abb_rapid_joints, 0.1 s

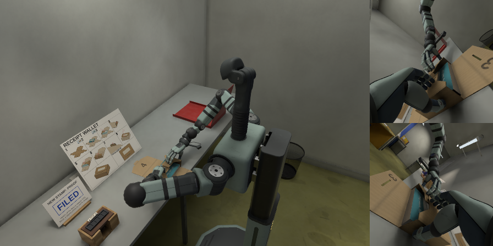R joints 100 46 39 112 -17 -13 -107, 431 -49 47, 12 47 -87, 16 86 49, 71, tips 12 -2 104, 18 81 105, 3 81 105, -11 81 102. L joints 103 51 35 116 -17 -8 -106, 429 77 44, 15 -44 -89, -28 84 -46, 44, tips 13 -11 104, 18 -67 105, 3 -67 105, -10 -68 102. Torso joints 693. Base. Camera -199 867 1061, 43 -71 -56, -87 -50 -3
T_ROB_R: MoveAbsJ [100.4,45.7,38.8,112.4,-16.6,-12.6,-106.8], vmax, fine, tool0;
T_ROB_R: g_MoveTo 70.8;
T_ROB_R: Set_thumb [12.4,-2.3,104.4];
T_ROB_R: Set_index [17.8,81.1,105.0];
T_ROB_R: Set_middle [3.3,81.1,104.9];
T_ROB_R: Set_ring [-10.6,81.3,101.9];
T_ROB_L: MoveAbsJ [103.0,50.7,35.0,116.5,-16.8,-7.8,-105.7], vmax, fine, tool0;
T_ROB_L: g_MoveTo 43.6;
T_ROB_L: Set_thumb [12.6,-11.3,104.5];
T_ROB_L: Set_index [17.8,-67.5,105.0];
T_ROB_L: Set_middle [3.1,-67.3,105.0];
T_ROB_L: Set_ring [-10.1,-67.9,102.2];
Set_torso [693.4];
Set_base [0.0,0.0,0.0];

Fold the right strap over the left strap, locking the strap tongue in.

T_ROB_R: MoveAbsJ [101.9,44.8,38.6,113.2,-14.7,-11.2,-105.8], vmax, fine, tool0;
T_ROB_R: g_MoveTo 69.2;
T_ROB_R: Set_thumb [12.4,-1.4,104.2];
T_ROB_R: Set_index [17.8,81.0,105.2];
T_ROB_R: Set_middle [3.3,81.3,104.9];
T_ROB_R: Set_ring [-10.6,81.6,101.6];
T_ROB_L: g_MoveTo 43.4;
T_ROB_L: Set_thumb [12.9,-10.8,104.5];
T_ROB_L: Set_index [17.9,-67.7,105.0];
T_ROB_L: Set_middle [2.9,-67.5,105.0];
T_ROB_L: Set_ring [-10.2,-68.0,102.3];
Set_base [0.0,0.1,0.0];
